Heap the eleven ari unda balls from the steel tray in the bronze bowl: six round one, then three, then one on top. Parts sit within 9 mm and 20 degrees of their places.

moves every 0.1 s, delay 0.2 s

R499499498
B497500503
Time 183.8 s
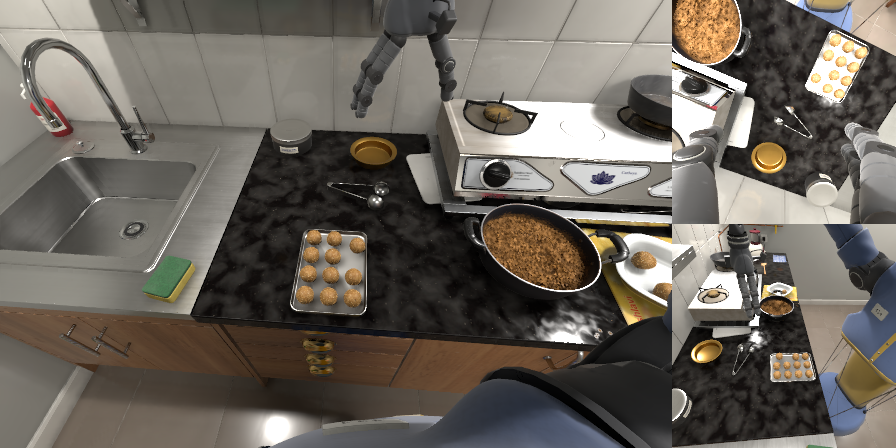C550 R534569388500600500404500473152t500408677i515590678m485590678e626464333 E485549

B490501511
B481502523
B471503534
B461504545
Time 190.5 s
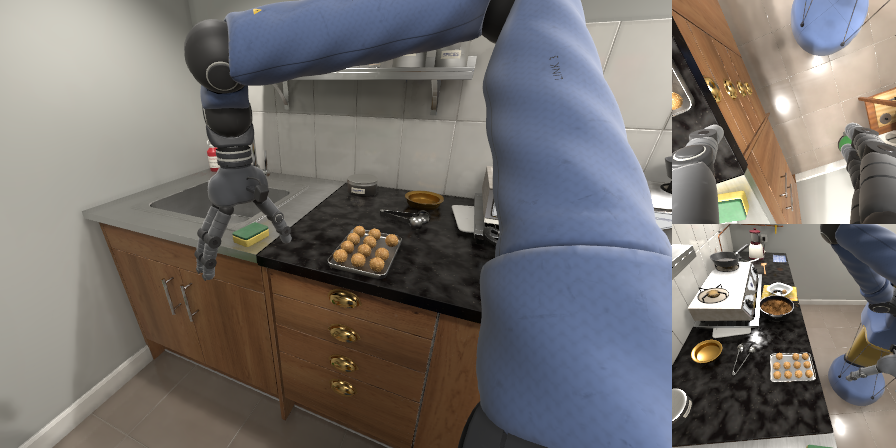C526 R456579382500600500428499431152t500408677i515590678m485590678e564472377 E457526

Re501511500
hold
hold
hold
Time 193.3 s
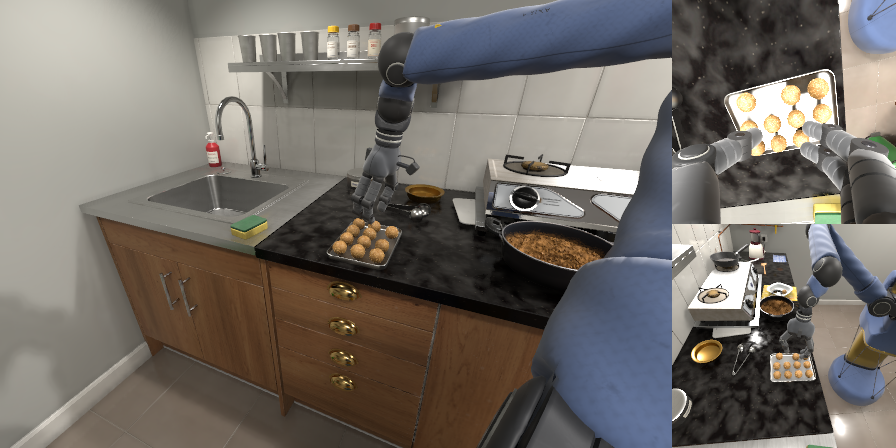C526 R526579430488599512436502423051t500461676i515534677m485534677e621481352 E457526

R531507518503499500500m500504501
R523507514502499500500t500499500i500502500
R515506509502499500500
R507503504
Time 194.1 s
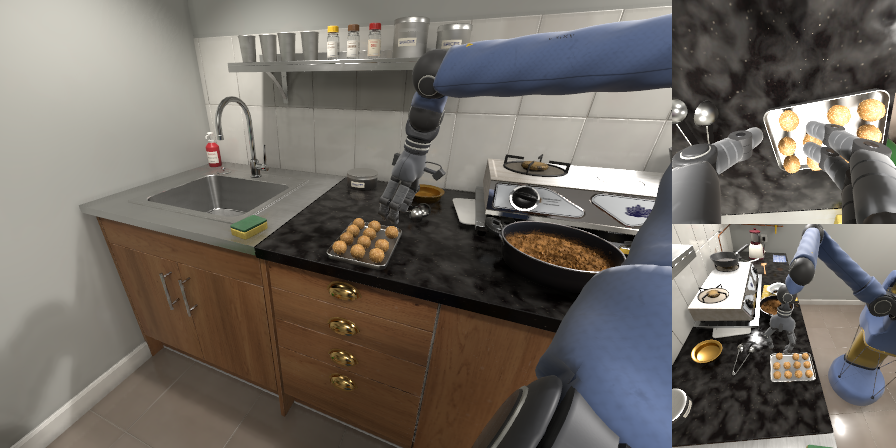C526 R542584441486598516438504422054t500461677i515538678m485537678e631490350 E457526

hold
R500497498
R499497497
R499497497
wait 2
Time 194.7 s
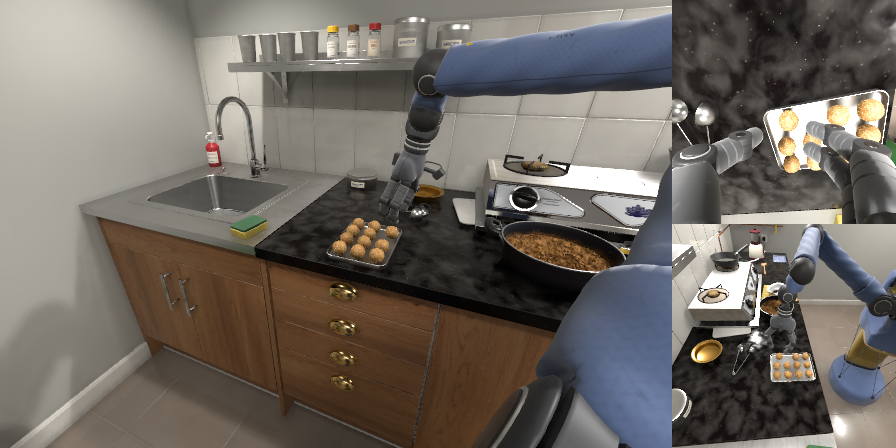C526 R542584440486598516438504422054t500461677i515538678m485537678e631490349 E457526

R499505499t500502500i500498500m500497500
R498512499t500505500i500495500m500495500
R497518500m500495500
R497521500t500505500i500495500m500495500
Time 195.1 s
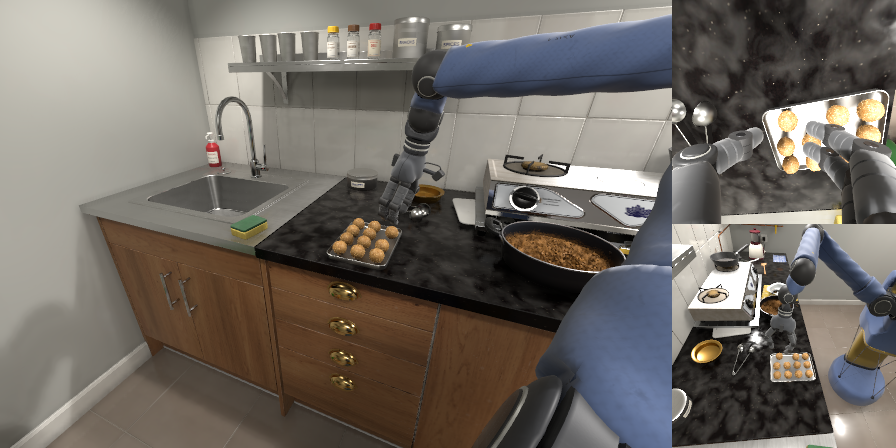C526 R541585440486598516438504422052t500462677i515537678m485536678e631491350 E457526

R498521499t500505500i500495500m500495500
R500519498t500505500i500495500m500495500
R500513498t500505500i500495500m500495500
R500506499t500505500i500495500m500495500
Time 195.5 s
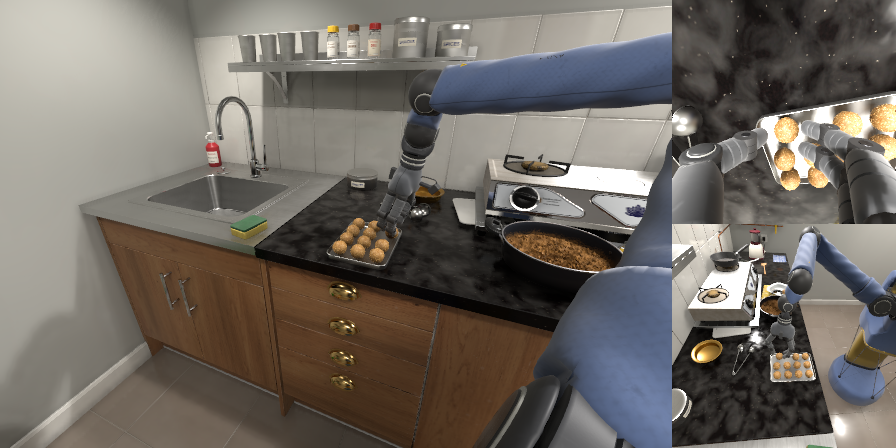C526 R540594440486598516438504422039t500469677i515530678m485529678e632495353 E457526

R500501499t500505500i500495500m500495500
Rt500505500i500495500m500499500
Rt500499500i500495500
Rt500501500i500499500m500498500
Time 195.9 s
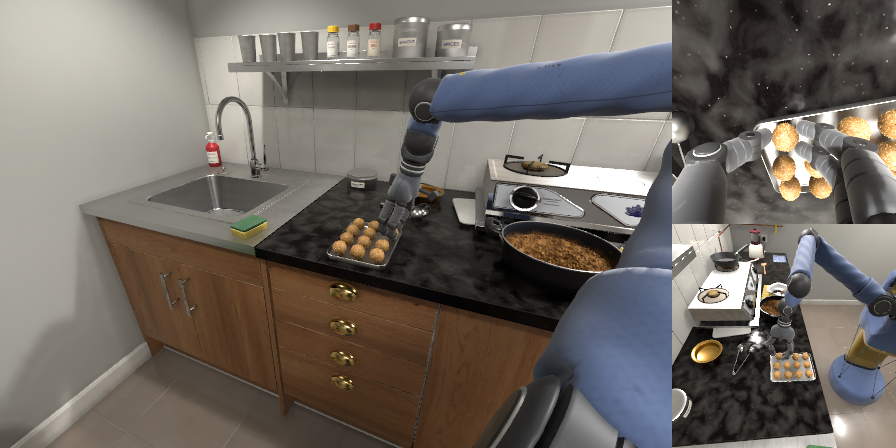C526 R541597440486598516438504422029t500474677i515524678m485525678e633497354 E457526

Rt500504499i500498499m500495499
R500497499t500508497i500497498m500494498
R500490499t500509497i500496498m500494498
R499481500500499500500i500496499m500493498
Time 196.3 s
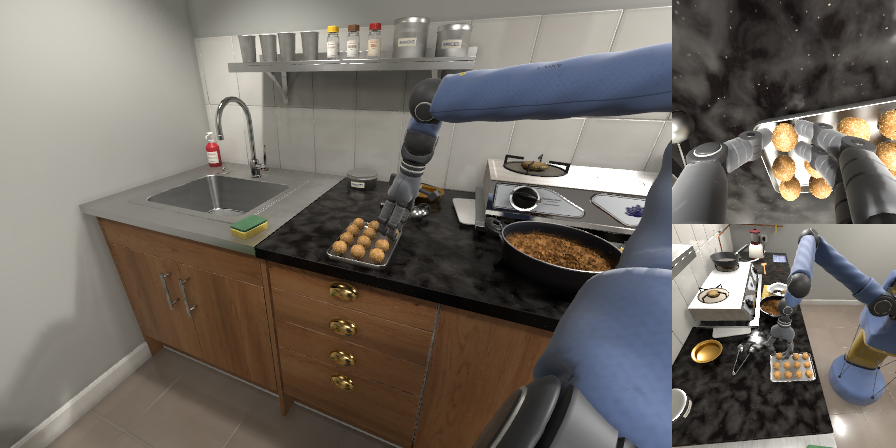C526 R541597440486598516438504422028t500474677i515523678m485525678e633498354 E457526

R497472506500492500500
R495470515500484500500i500495499
R494476526500480500500
R493484533500480500500
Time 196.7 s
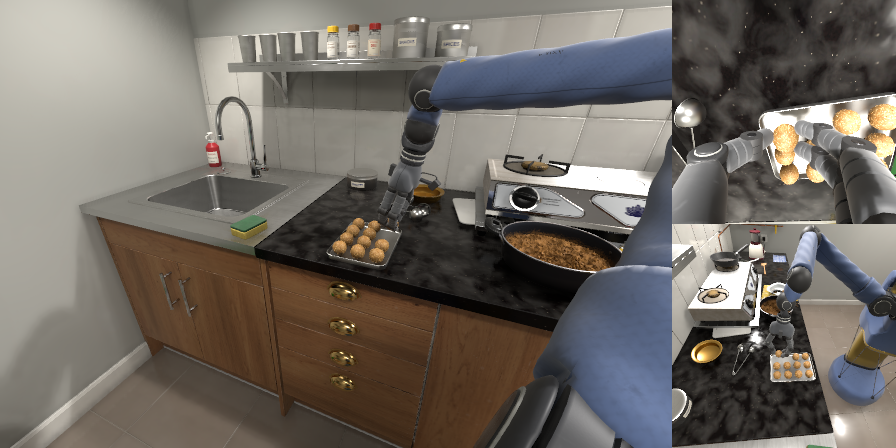C526 R540590442485598515444504417026t500475676i515523678m485525678e631494353 E457526

R494491537500480500500
R495494538501480500500
R498496538501480501500
R500497537501480501500
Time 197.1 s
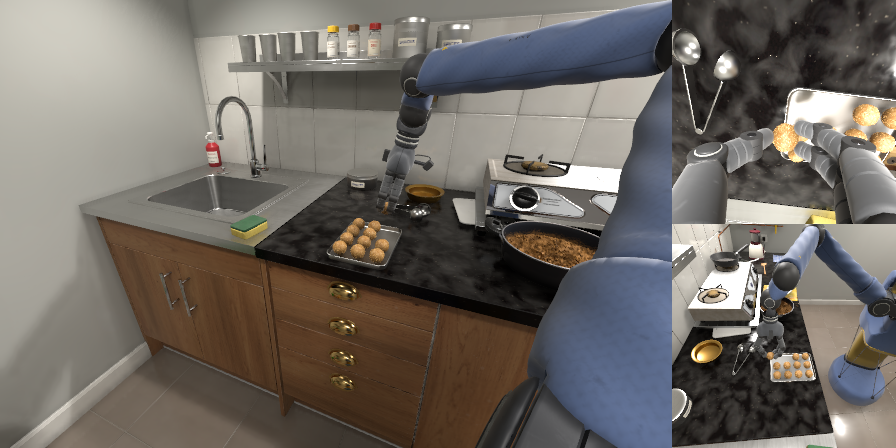C526 R537584457482598509471503404026t500475676i515522678m485524678e620487358 E457526

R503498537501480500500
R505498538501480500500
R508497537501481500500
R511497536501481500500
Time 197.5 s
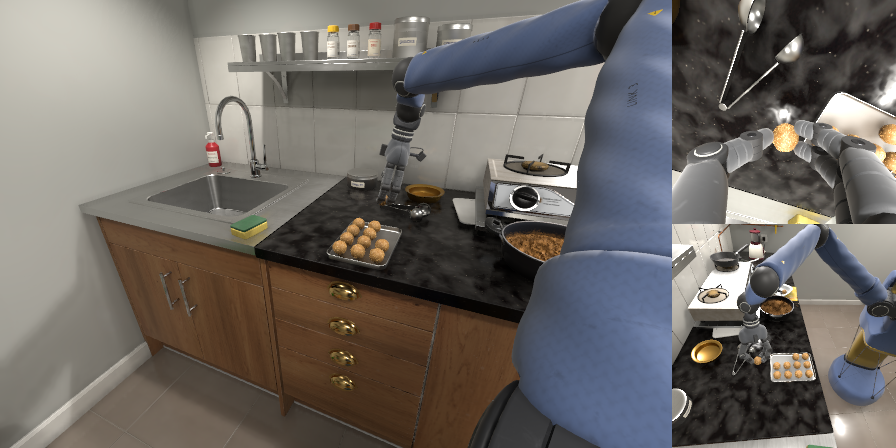C526 R538584473480598503500503400026t500475676i515522678m485524678e604482366 E457526

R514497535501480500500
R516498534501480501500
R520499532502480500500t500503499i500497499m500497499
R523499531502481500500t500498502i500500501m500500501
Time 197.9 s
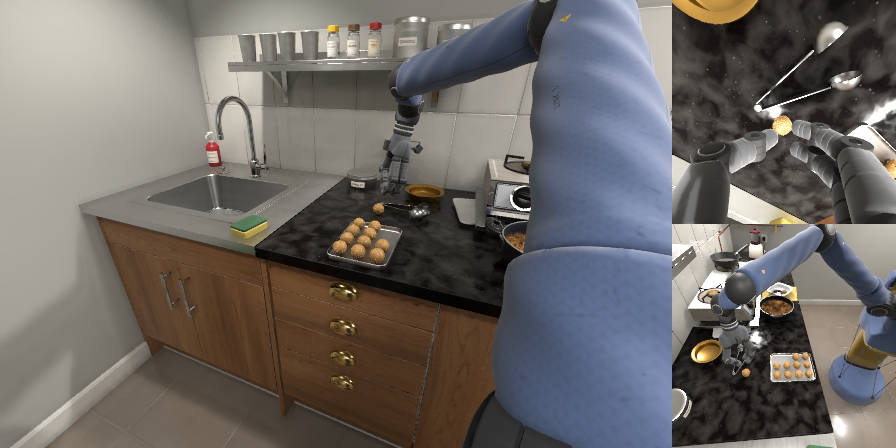C526 R543584488479598496528502404015t500481674i515519677m485519677e585480375 E457526

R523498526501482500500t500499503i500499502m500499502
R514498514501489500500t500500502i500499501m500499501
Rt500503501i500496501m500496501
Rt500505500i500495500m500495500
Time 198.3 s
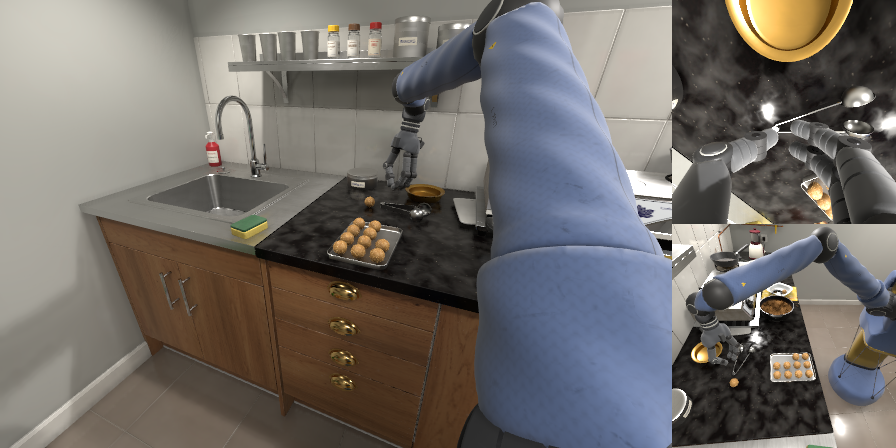C526 R552584500480598491553503415014t500481676i515518678m485518678e569484384 E457526

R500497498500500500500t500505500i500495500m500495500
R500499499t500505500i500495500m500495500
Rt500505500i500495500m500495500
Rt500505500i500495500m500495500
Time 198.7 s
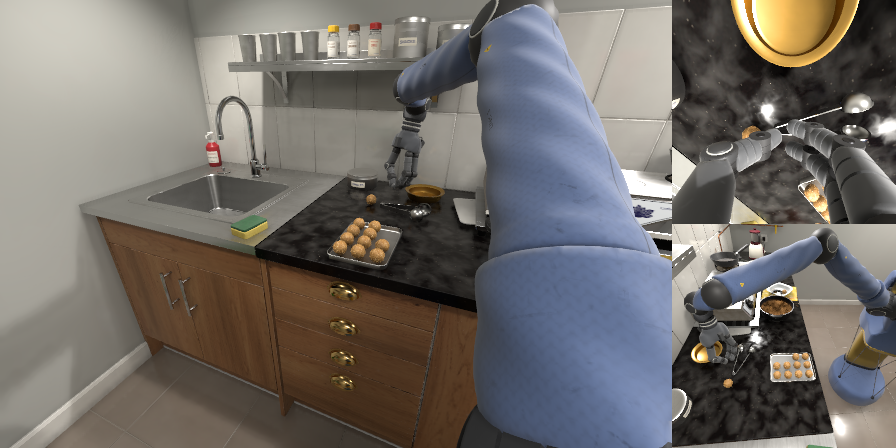C526 R552584501480598491554503416004t500486677i515512678m485512678e567485385 E457526

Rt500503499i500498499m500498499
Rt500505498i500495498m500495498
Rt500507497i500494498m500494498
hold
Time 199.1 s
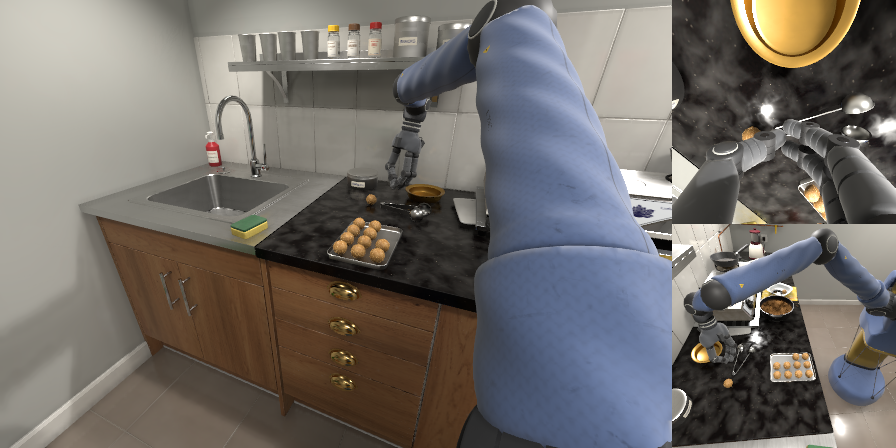C526 R553584501480598491554503416000t500492676i515508678m485508678e567485385 E457526

Rt500503499i500498499m500498499
R496498499501494499500t500497500i500503500m500503500
R491498501502487498500t500485501i500515501m500515501
R486498502503482498500t500478501i500519501m500519501
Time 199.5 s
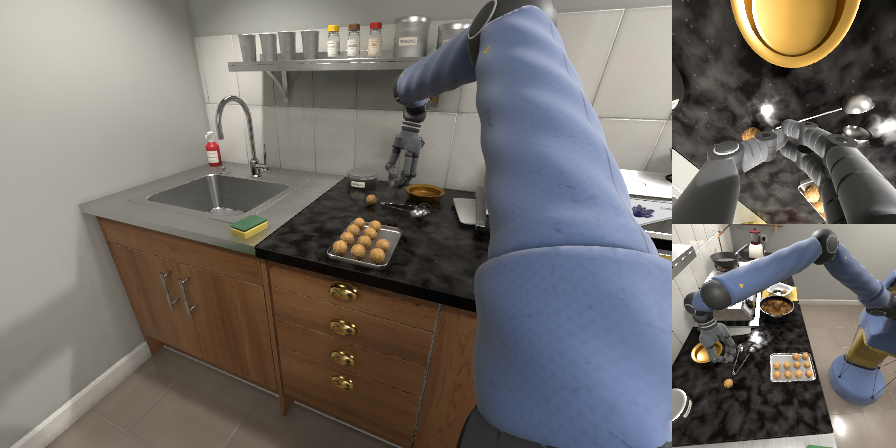C526 R552584501480598491554503416000t500493676i515506677m485506677e567485385 E457526

R487498502504481498500t500477501i500523501m500523501
R487497502504482499500
R488498501504482499500i500509500m500509500
R488498501504482499500
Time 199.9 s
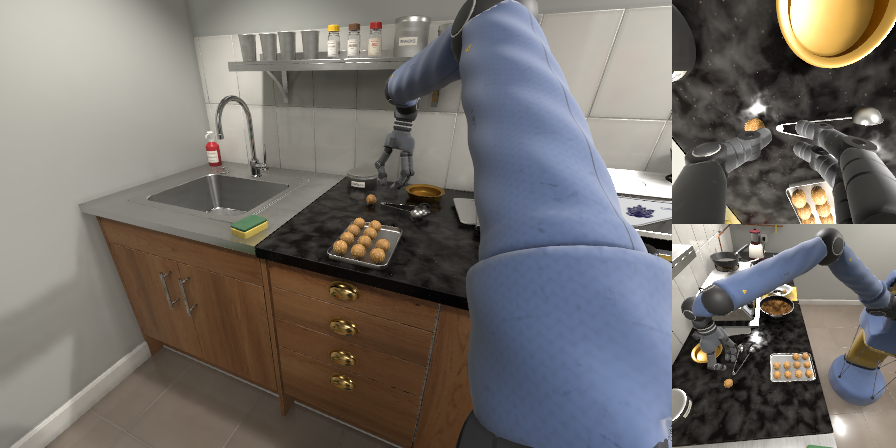C526 R548584502485599491574505432036t500469677i515527678m485528678e561483385 E457526

R487498502504482499500
R487498502503482499500
R487498502503482499500
R488498501504482500500
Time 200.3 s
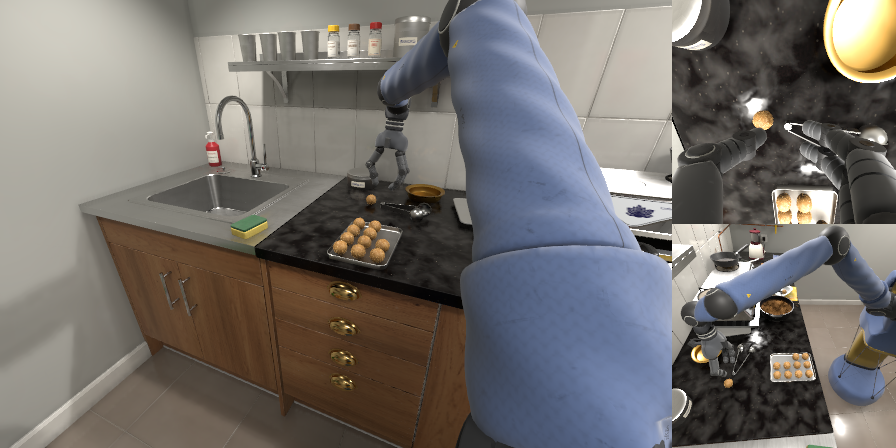C526 R542584503489599493589507454045t500466677i515533678m485533678e555481384 E457526

R488498501504481501500
R488498501504482501500
R488500502504482501500
R488501502504482501500
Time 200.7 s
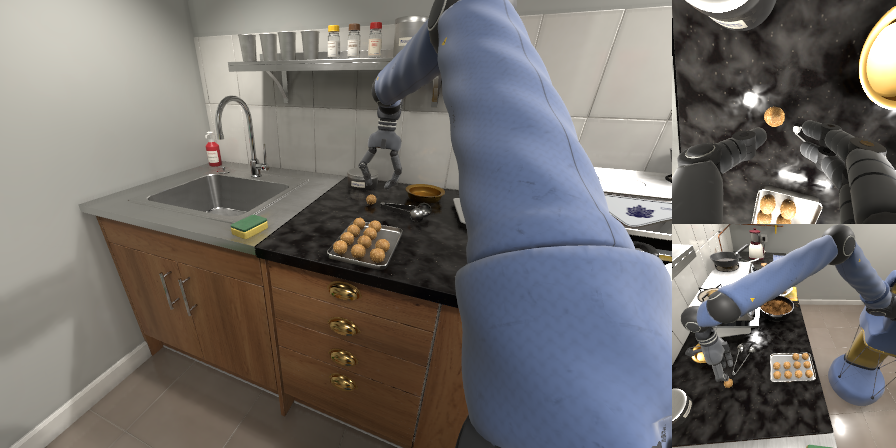C526 R538584505491599494598508480045t500466677i515533678m485533678e551480384 E457526

R489502501504482501500
R491504501503484501500
R493506500503487501500
R495504500502492501500
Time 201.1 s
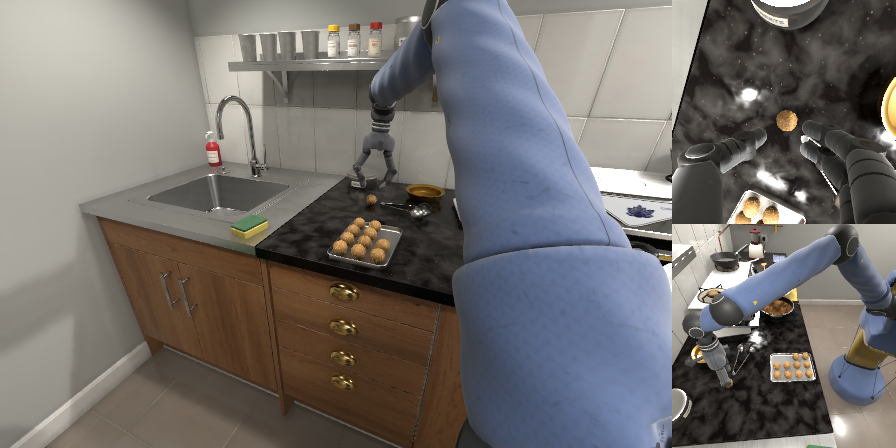C526 R533586506491600497599510506045t500466677i515533678m485533678e548479383 E457526

hold
hold
hold
R502514499500492500500t500503500i500497500m500497500
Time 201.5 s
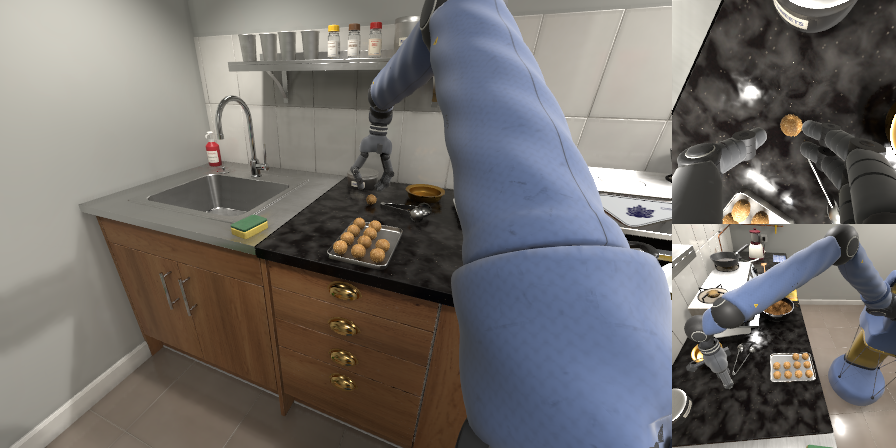C526 R531588506490599498598510516045t500466677i515533678m485533678e547479383 E457526

R504528500500484500500t500506500i500494500m500494500
R504530501500480500500
R502519500500481500500t500506500i500494500m500494500
R501507498500488500500t500506500i500494500m500494500
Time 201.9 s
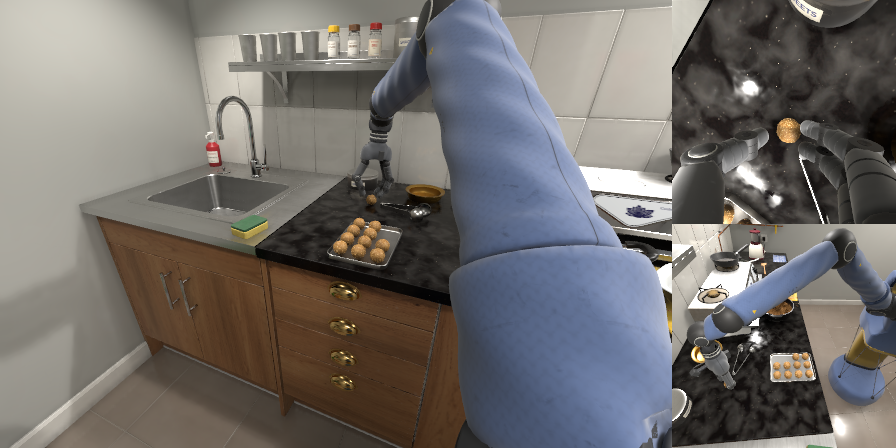C526 R532596507490599497595510530037t500470677i515529678m485529678e547482386 E457526

R500500497t500506500i500494500m500494500
Rt500502499i500499499m500499499
Rt500504498i500497498m500497498
Rt500507497i500495498m500495498
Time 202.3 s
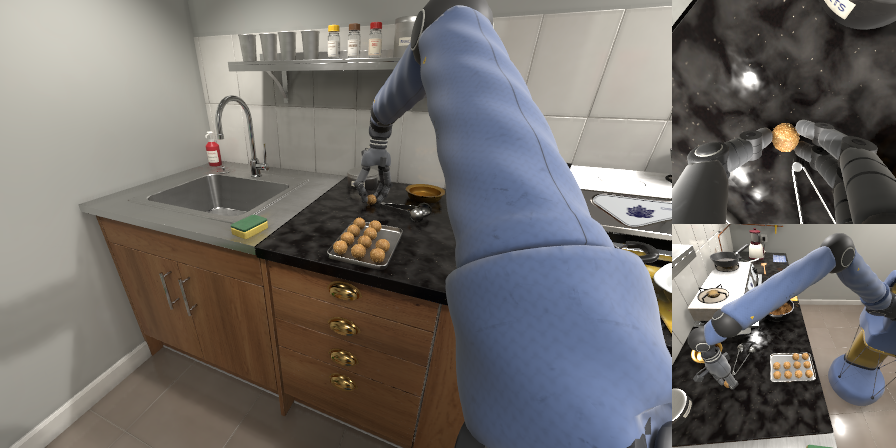C526 R533599507491599495589510543029t500474677i515525679m485525679e545484387 E457526

R500498499t500509497i500494498m500493498
hold
R500496499t500507498
R500489499
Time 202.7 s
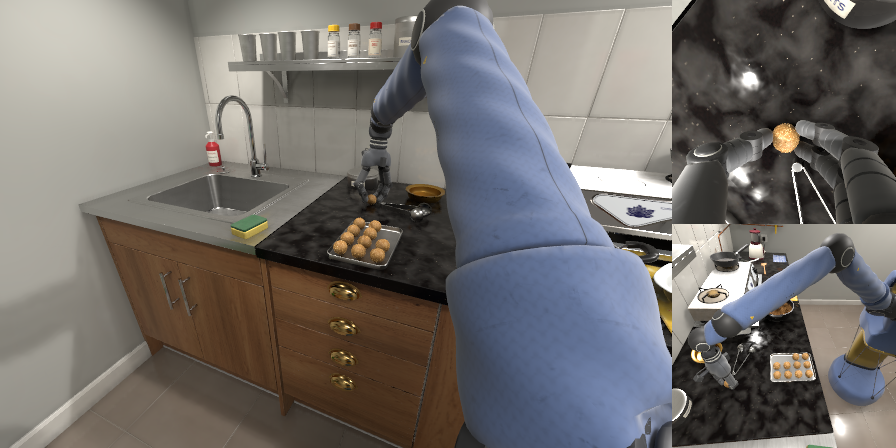C526 R533599507491599495590511543027t500475676i515524678m485525678e546485387 E457526

R501479499
R506470500500502500500
R515467503500504500500
R531475509500506500500
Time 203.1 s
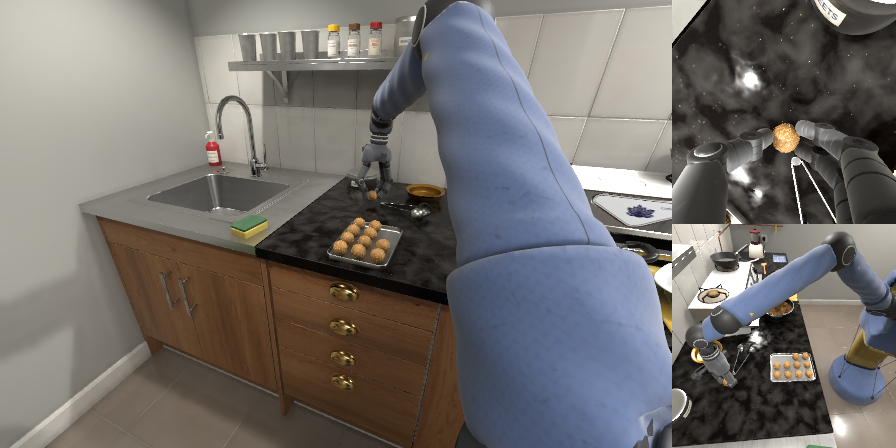C526 R533594507491599495590511543027t500475676i515524678m485525678e546483386 E457526

R544485514500506500500
R551494516500505500500
R551498516500505500500
R551498516500506500500
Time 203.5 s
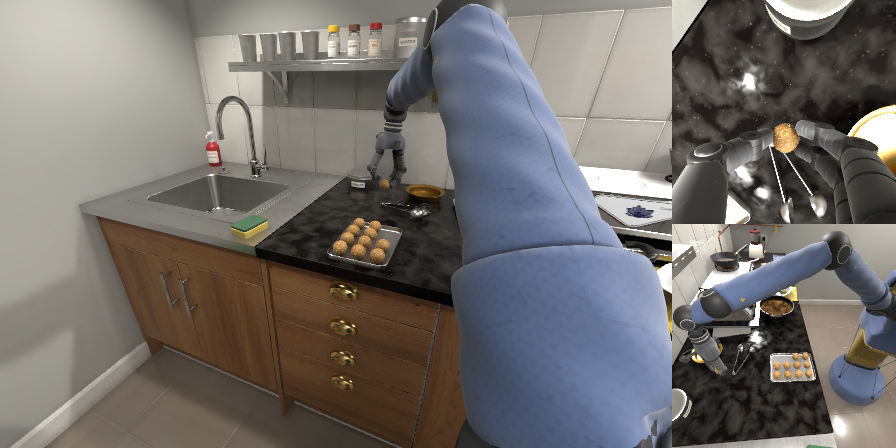C526 R547586512490599496593511536027t500475676i515524678m485525678e550484387 E457526

R550497516501506500500
R546498514501505500500
R539499511501505499500
R529500508500505499500
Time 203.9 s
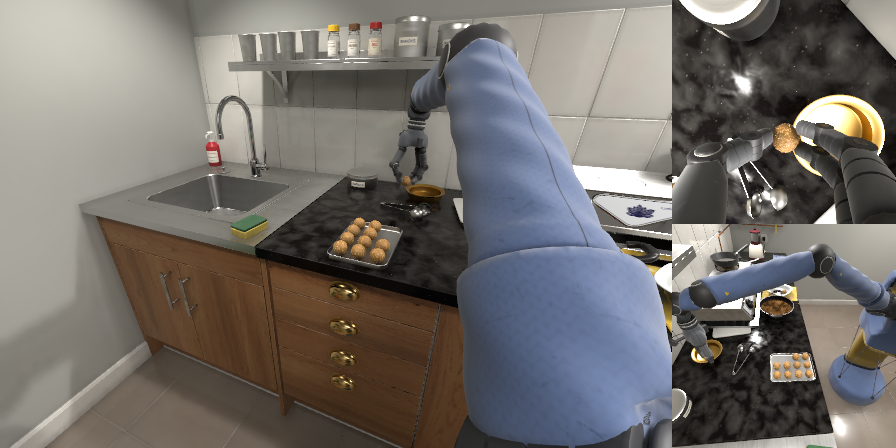C526 R568586519489599497595511528027t500475676i515524678m485525678e559494392 E457526

R519500505
R510500501501502500500
R502498499501501500500
hold
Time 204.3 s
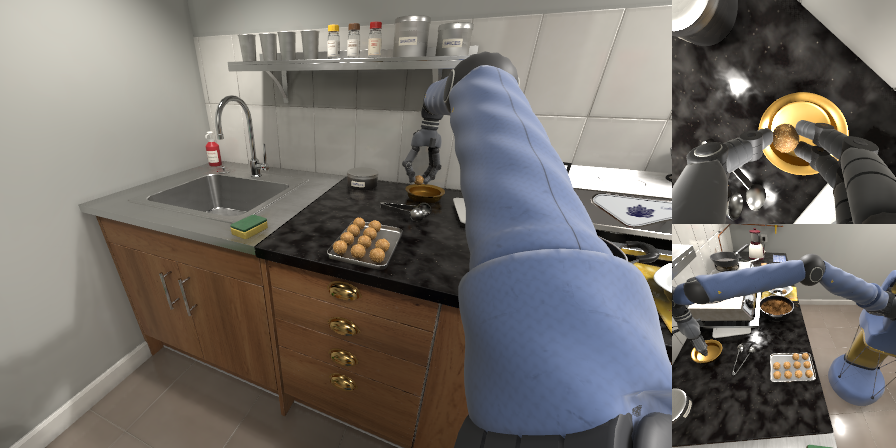C526 R579587523490599497597511523027t500475676i515524678m485525678e564504396 E457526

hold
R504506498
R509514498
R508522498
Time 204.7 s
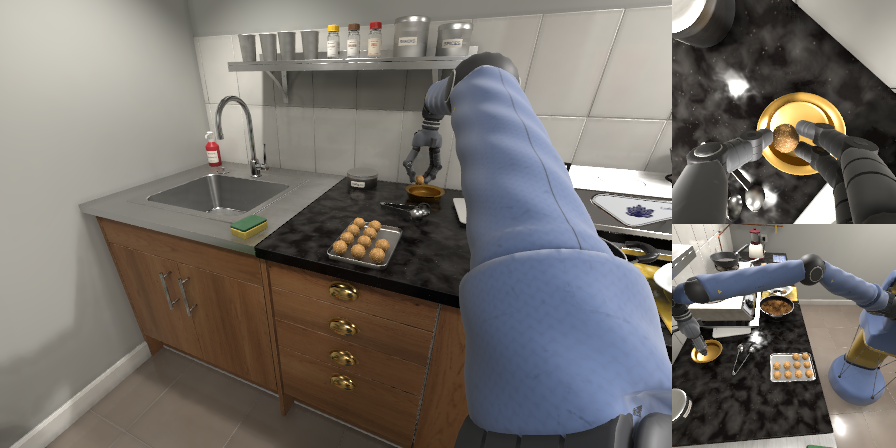C526 R579587524490599498597511522027t500475676i515524678m485525678e565504396 E457526

R502524498
R499519498
R499509498
R499501498
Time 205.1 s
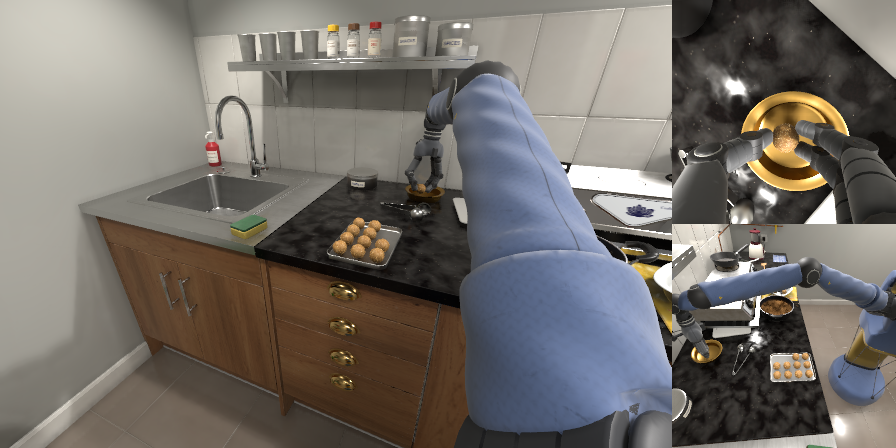C526 R582597523489599497597511522027t500475676i515524678m485525678e566507397 E457526

hold
R499498498
hold
Rt500505498i500496499m500496499
R500499498t500502500i500499500m500498500
Rt500499500i500501500m500501500
Rt500498500i500502500m500502500
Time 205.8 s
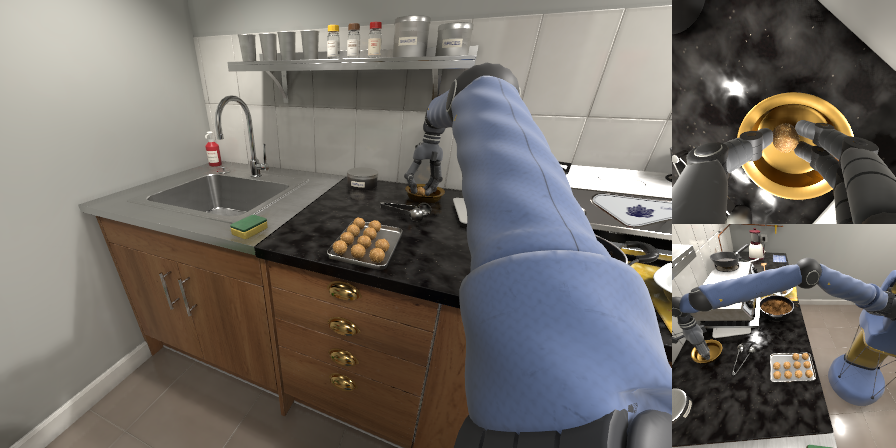C526 R582598524489599497597511522027t500475676i515524678m485525678e567508397 E457526

R499498498t500497500i500504500m500504500
R499494498499500504500t500496500i500504500m500504500
R500488498498500507500t500493500i500506500m500506500e512528508
R501488497498500509500e514530508
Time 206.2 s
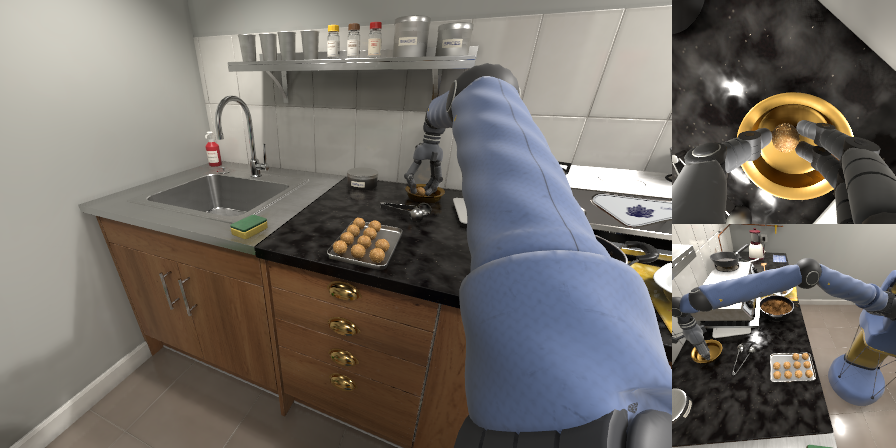C526 R582599524489599498597511522032t500472677i515527678m485527678e567508397 E457526

R497490497498500509500e512531508
R493494497499500506500t500499500e506525508
R490496499i500501500
R487497500
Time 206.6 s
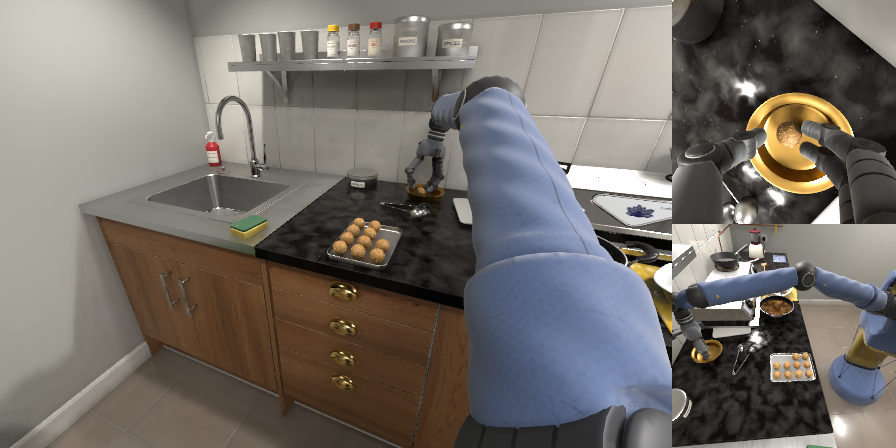C526 R581595524478598495595522522044t500466677i515532678m485532678e572514398 E457526

R487498500
R488498500
R489498500
R493498499
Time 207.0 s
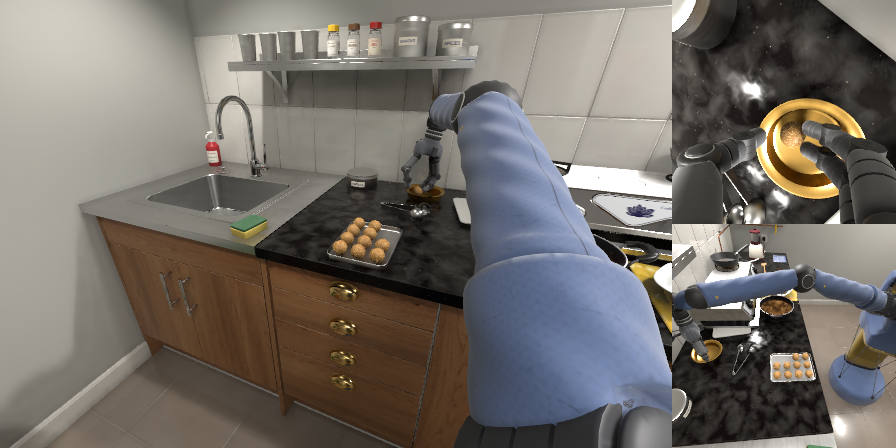C526 R577594525477597495595524522045t500466677i515533678m485533678e570515399 E457526

R497497498
R499490497
R498484497
R496484494503500500500
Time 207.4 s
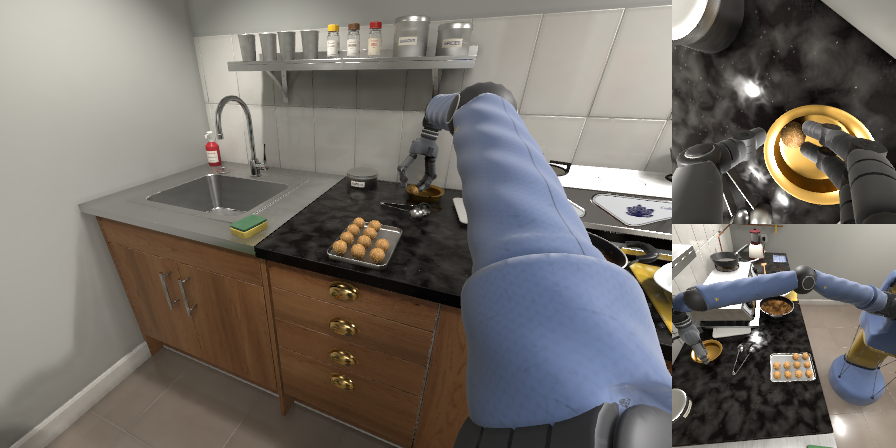C526 R574594525477597494595524522045t500466677i515533678m485533678e569516399 E457526

R495489490505500499500
R494490487506500498500
R494491487507500497500
R494492488507500497500e503477488
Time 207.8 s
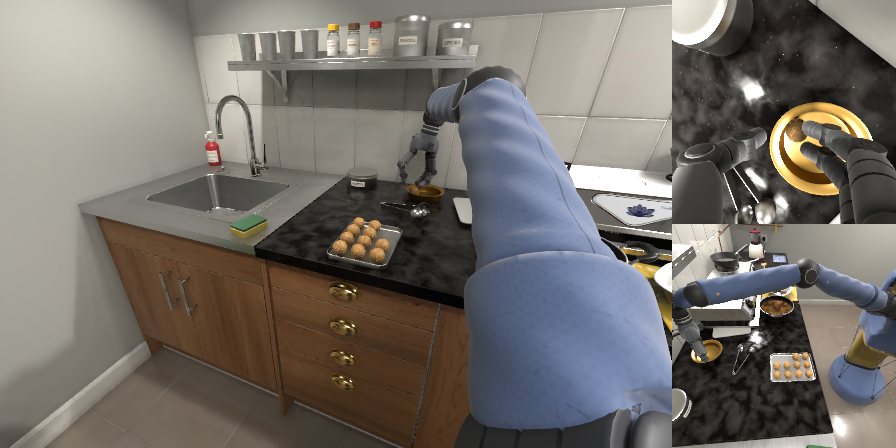C526 R573590524477597498595523522045t500466677i515533678m485533678e570507395 E457526

R493493486507500497500
R491494481508499497500
R489495476509499496500
R487495473509500496500
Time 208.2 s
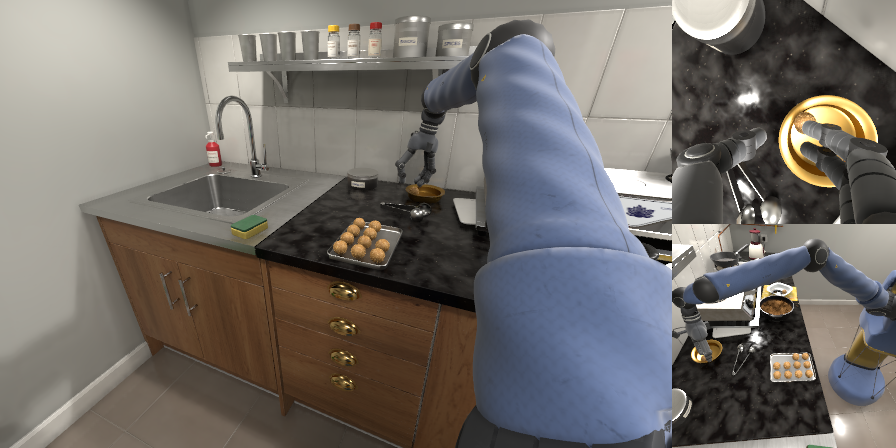C526 R570588520480598507595518524045t500466677i515533678m485533678e572492387 E457526

R484496470510500496500e517472472
R482498468511499496500e520474470
R480498464511499496500e521475469
R479498461511500497500e527482471
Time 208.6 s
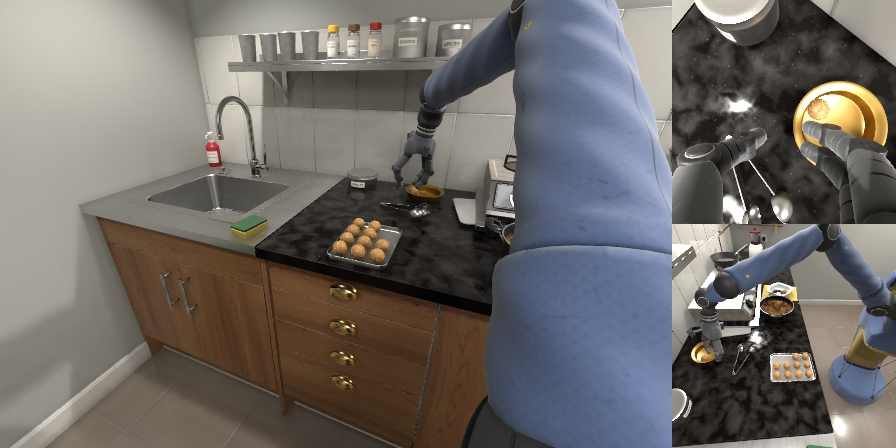C526 R565587510485597521596509527045t500466677i515533678m485533678e579476374 E457526

R478499460510500497500e537493474
R478499460508499498500e537500478
R477499461507499499500e535504482
R478499461506499499500e531506485
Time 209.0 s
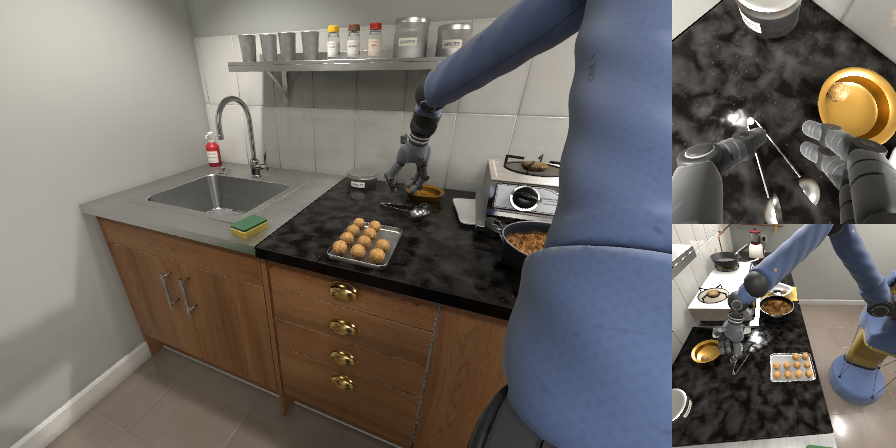C526 R556587495490592537596500528045t500466677i515533678m485533678e592466360 E457526

R477499461504499499500e522503486
R477499461503500500500e517503489
R477499462501500500500e521509493
R478498462e518508495
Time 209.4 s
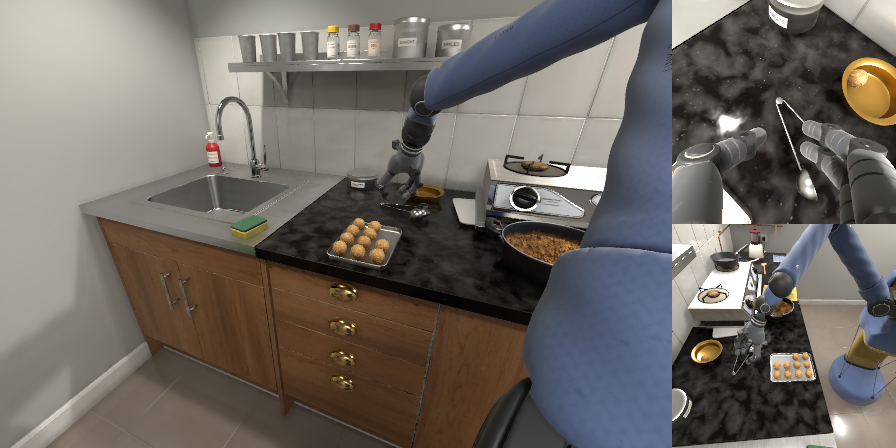C526 R546587480490589545595495530045t500466677i515533678m485533678e604466351 E457526

R478499462
R476499462
R477499463
R480500466e512510500
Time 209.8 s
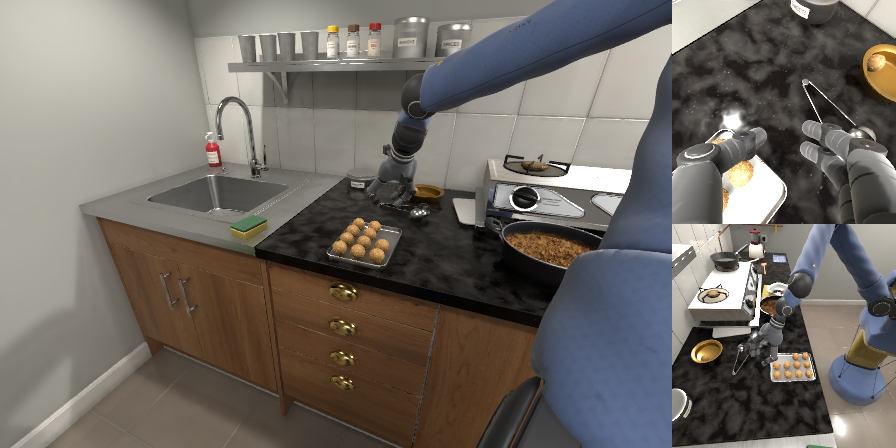C526 R537587464490588547595495529045t500466677i515533678m485533678e610467346 E457526

R484501473e516517505
R489503480
R493502488
hold
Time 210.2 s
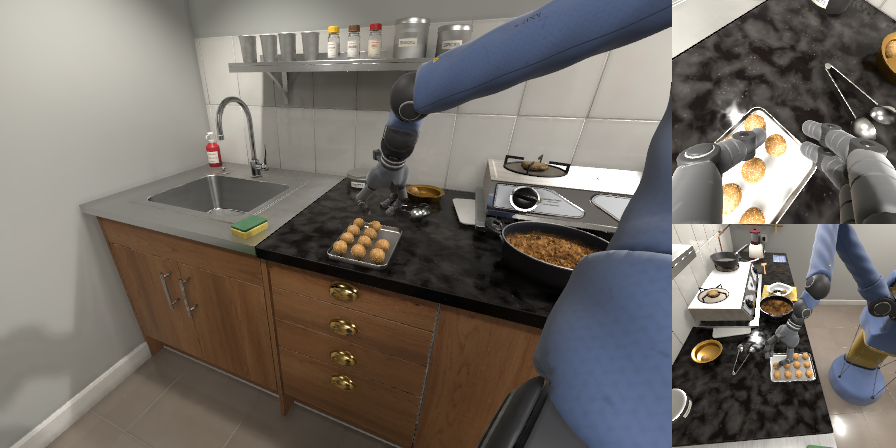C526 R529587451490588547595495529045t500466677i515533678m485533678e614468345 E457526

hold
hold
hold
hold
